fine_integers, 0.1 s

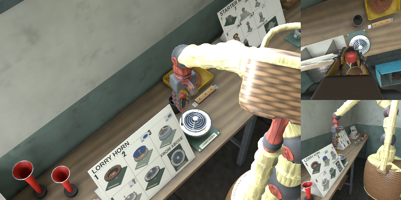R 522 163 251, -1 2 -100, 17 -98 -2, 30. Base. Camera -312 505 1552, 56 -14 -82, -34 -94 -7
52244,16274,25088,-31082,-2687,59,3012,0,0,0

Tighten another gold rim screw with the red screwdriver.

52184,16286,25008,-30784,4773,96,34,-6,-16,-1
